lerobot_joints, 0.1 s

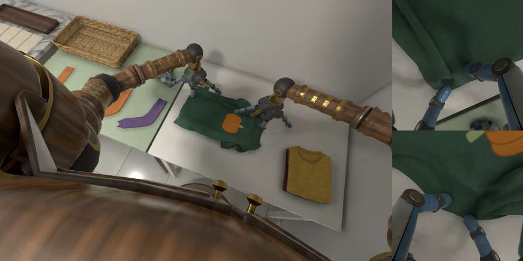R joints 35 67 -113 86 66 -67 57, 654 -137 23, 0 0 -100, 100 7 0, 38, tips 0 -29 179, 144 0 159, 0 29 179, -144 0 160. L joints 49 50 -91 80 50 -83 46, 695 276 22, 0 0 -100, -98 -21 0, 40, tips 0 29 179, 146 0 157, 0 -30 178, -146 0 158. Torso joints 495. Base. Camera 94 23 916, 38 15 -91, 37 -93 0
{"right_j1.pos": 35.2, "right_j2.pos": 67.1, "right_j3.pos": -113.3, "right_j4.pos": 86.3, "right_j5.pos": 66.5, "right_j6.pos": -67.2, "right_j7.pos": 56.5, "right_grip.pos": 19, "right_thumb_x.pos": 0.0, "right_thumb_y.pos": -28.6, "right_thumb_z.pos": 179.1, "right_index_x.pos": 144.1, "right_index_y.pos": 0.0, "right_index_z.pos": 159.3, "right_middle_x.pos": -0.2, "right_middle_y.pos": 28.9, "right_middle_z.pos": 178.9, "right_ring_x.pos": -143.6, "right_ring_y.pos": 0.0, "right_ring_z.pos": 159.8, "left_j1.pos": 49.4, "left_j2.pos": 50.0, "left_j3.pos": -90.9, "left_j4.pos": 80.1, "left_j5.pos": 50.3, "left_j6.pos": -82.9, "left_j7.pos": 45.7, "left_grip.pos": 20, "left_thumb_x.pos": 0.0, "left_thumb_y.pos": 29.5, "left_thumb_z.pos": 178.8, "left_index_x.pos": 146.0, "left_index_y.pos": -0.1, "left_index_z.pos": 157.2, "left_middle_x.pos": 0.3, "left_middle_y.pos": -29.9, "left_middle_z.pos": 178.3, "left_ring_x.pos": -145.6, "left_ring_y.pos": 0.0, "left_ring_z.pos": 157.6, "t1.pos": 495.1, "forward.pos": 0.0, "left.pos": 0.0, "turn_left.pos": 0.0}

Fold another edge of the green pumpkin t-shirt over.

{"right_j1.pos": 35.1, "right_j2.pos": 66.9, "right_j3.pos": -113.3, "right_j4.pos": 86.0, "right_j5.pos": 66.3, "right_j6.pos": -67.1, "right_j7.pos": 56.4, "right_grip.pos": 19, "right_thumb_x.pos": 0.0, "right_thumb_y.pos": -28.6, "right_thumb_z.pos": 179.1, "right_index_x.pos": 146.7, "right_index_y.pos": 0.0, "right_index_z.pos": 156.9, "right_middle_x.pos": -0.2, "right_middle_y.pos": 28.8, "right_middle_z.pos": 178.9, "right_ring_x.pos": -146.8, "right_ring_y.pos": 0.0, "right_ring_z.pos": 156.6, "left_j1.pos": 49.3, "left_j2.pos": 49.8, "left_j3.pos": -90.9, "left_j4.pos": 79.8, "left_j5.pos": 50.2, "left_j6.pos": -82.6, "left_j7.pos": 45.6, "left_grip.pos": 20, "left_thumb_x.pos": 0.0, "left_thumb_y.pos": 29.8, "left_thumb_z.pos": 178.8, "left_index_x.pos": 146.1, "left_index_y.pos": -0.1, "left_index_z.pos": 157.1, "left_middle_x.pos": 0.3, "left_middle_y.pos": -30.3, "left_middle_z.pos": 178.4, "left_ring_x.pos": -145.4, "left_ring_y.pos": 0.0, "left_ring_z.pos": 158.1, "t1.pos": 495.1, "forward.pos": 0.0, "left.pos": 0.0, "turn_left.pos": 0.0}
